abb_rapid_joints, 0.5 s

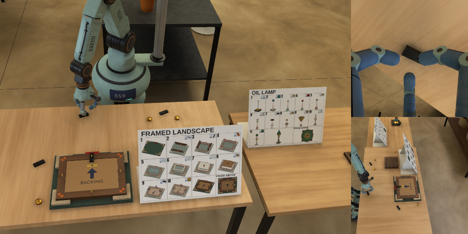R joints 34 15 134 12 24 27, 266 -192 31, 0 0 -100, 32 -95 0, 31, tips 0 -24 132, 20 11 133, -21 12 133. Torso joints 266. Base. Camera 1634 -71 1221, -72 18 -67, 17 98 8
MoveAbsJ [33.9,15.2,134.1,11.6,23.9,27.3], vmax, fine, tool0;
g_MoveTo 30.9;
Set_thumb [0.0,-23.5,132.4];
Set_index [20.0,11.2,132.8];
Set_middle [-20.8,11.9,133.1];
Set_torso [266.3];
Set_base [0.0,0.0,0.0];

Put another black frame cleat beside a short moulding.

MoveAbsJ [33.4,19.5,134.3,13.8,19.4,25.3], vmax, fine, tool0;
g_MoveTo 31.0;
Set_thumb [0.0,-23.2,132.4];
Set_index [20.8,10.9,132.9];
Set_middle [-20.8,12.0,133.0];
Set_base [0.1,-0.1,0.0];
